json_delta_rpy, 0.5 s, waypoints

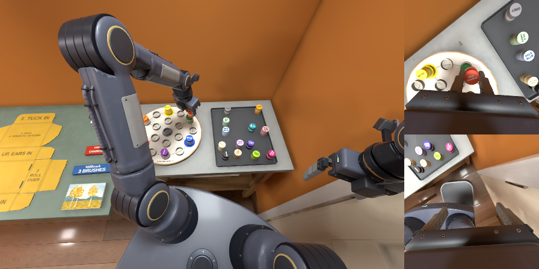R 261 -228 314, 0 0 -100, 0 -100 0, 110. L 490 269 111, 20 -6 -98, -27 -96 0, 31. Base. Head 22 58. Camera 35 26 729, 49 20 -85, 38 -93 0

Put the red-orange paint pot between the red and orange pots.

{"right": {"position": {"x": 0.0, "y": 0.4, "z": 0.1}, "rotation": {"roll": 0.0, "pitch": -0.1, "yaw": 0.0}}, "left": {"position": {"x": -118.2, "y": 159.5, "z": -2.1}, "rotation": {"roll": 0.2, "pitch": 0.4, "yaw": 7.7}, "grip": 0.19}, "base": {"forward": -0.2, "left": 0.0, "turn_left": 0.0}, "head": {"pan": -0.1, "tilt": 0.0}}
